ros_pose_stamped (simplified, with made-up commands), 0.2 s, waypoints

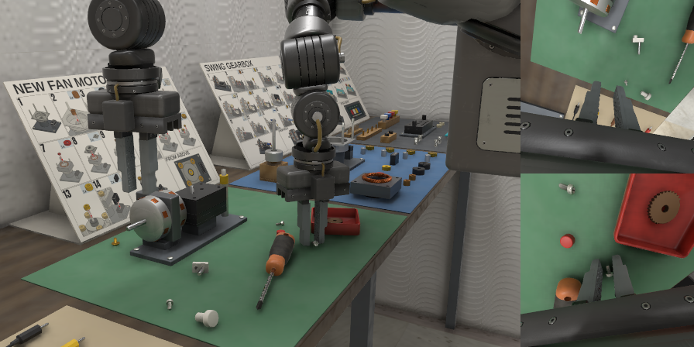R 360 -26 12, 0 0 -100, -67 -74 0, 16. L 509 220 150, 0 0 -100, -99 -13 0, 19. Base. Camera 57 739 345, 45 -85 -26, -89 -46 -1
right_pose: {position: {x: 0.3598, y: -0.0259, z: 0.0122}, orientation: {x: 0.933, y: -0.361, z: 0.001, w: 0.001}}
right_gripper: {position: 0.0160}
left_pose: {position: {x: 0.5090, y: 0.2202, z: 0.1500}, orientation: {x: -0.752, y: 0.659, z: 0.001, w: 0.001}}
left_gripper: {position: 0.0193}
base: {forward: 0.0000, left: 0.0000, turn_left: 0.000}

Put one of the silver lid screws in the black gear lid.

right_pose: {position: {x: 0.3602, y: -0.0258, z: 0.0120}, orientation: {x: 0.933, y: -0.361, z: 0.001, w: 0.001}}
right_gripper: {position: 0.0000}
left_pose: {position: {x: 0.5092, y: 0.2201, z: 0.1499}, orientation: {x: -0.752, y: 0.659, z: 0.001, w: 0.001}}
